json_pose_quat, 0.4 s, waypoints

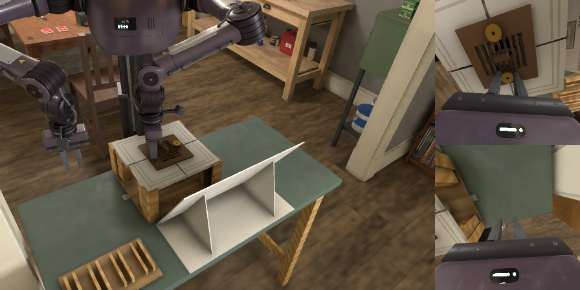R 394 -231 162, 0 1 -100, 15 -99 -1, 23. L 372 5 156, 0 0 -100, 100 -2 0, 25. Base. Camera 1190 -79 846, -73 27 -62, 28 96 8
{"right": {"position": [0.394, -0.231, 0.162], "rotation": [0.003, -0.997, -0.077, 0.002], "gripper": 0.023}, "left": {"position": [0.372, 0.005, 0.156], "rotation": [0.002, -0.713, -0.701, 0.002], "gripper": 0.025}, "base": [0.000, 0.000, 0.000]}

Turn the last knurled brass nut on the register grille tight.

{"right": {"rotation": [0.002, -0.997, -0.077, 0.001]}, "left": {"position": [0.373, 0.006, 0.157], "rotation": [0.003, -0.951, -0.308, 0.001], "gripper": 0.021}}
